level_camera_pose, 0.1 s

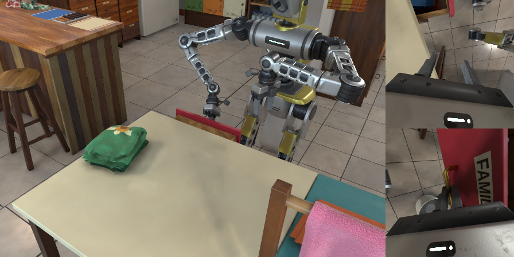R 98 935 1369, -6 76 -65, -44 -60 -67, 10. L 290 689 1158, 0 100 0, 83 0 55, 62. Base. Camera 1659, 0 56 83, 100 -1 0
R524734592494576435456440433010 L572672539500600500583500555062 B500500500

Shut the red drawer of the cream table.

R522734588493576435456439434000
